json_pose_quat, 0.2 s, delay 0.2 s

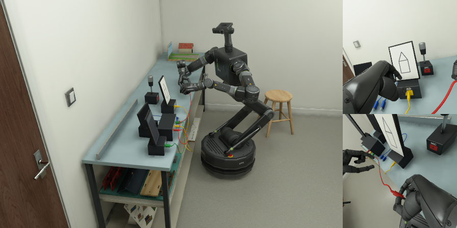R 411 39 127, -45 75 -48, 83 15 -53, 2, tips 20 34 106, 19 56 107, 7 46 62, -10 44 56, -22 42 51. L 510 191 159, 35 -53 -78, -87 13 -48, 13, tips 15 -27 124, 15 -67 125, 6 -44 74, -10 -40 66, -22 -39 59. Base. Camera 1204 2104 1078, -26 -84 -47, -95 32 -5
{"right": {"position": [0.411, 0.039, 0.127], "rotation": [0.500, -0.643, -0.572, -0.098], "gripper": 0.002, "thumb": [0.020, 0.034, 0.106], "index": [0.019, 0.056, 0.107], "middle": [0.007, 0.046, 0.062], "ring": [-0.010, 0.044, 0.056], "little": [-0.022, 0.042, 0.051]}, "left": {"position": [0.510, 0.191, 0.159], "rotation": [0.022, 0.568, -0.752, 0.334], "gripper": 0.013, "thumb": [0.015, -0.027, 0.124], "index": [0.015, -0.067, 0.125], "middle": [0.006, -0.044, 0.074], "ring": [-0.010, -0.040, 0.066], "little": [-0.022, -0.039, 0.059]}, "base": [0.000, 0.000, 0.000]}

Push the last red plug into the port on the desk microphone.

{"right": {"position": [0.398, 0.005, 0.146], "rotation": [0.579, -0.650, -0.491, -0.035], "gripper": 0.000, "thumb": [0.022, 0.045, 0.101], "index": [0.021, 0.046, 0.101], "little": [-0.021, 0.042, 0.051]}, "left": {"position": [0.484, 0.118, 0.201], "rotation": [0.088, 0.514, -0.810, 0.267]}}
